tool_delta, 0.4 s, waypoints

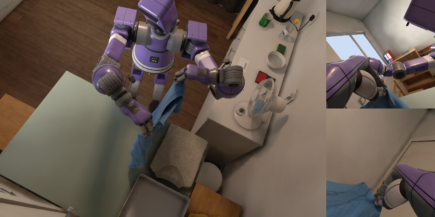R 103 921 309, 41 81 -43, 56 -59 -58, 0, tips 14 39 125, 22 48 125, 6 49 126, -12 47 122. L 219 923 543, -50 86 7, 86 50 -11, 0, tips 16 -40 125, 21 -51 126, 5 -51 126, -13 -47 122. Base. Camera 2426, 15 91 40, 99 -16 0

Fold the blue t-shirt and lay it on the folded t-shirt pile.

R499494501499505493500t505538480i497480490m499487493r500501500 L503499505498503506501t504464480i498523488m499511494r500499500 B500500500
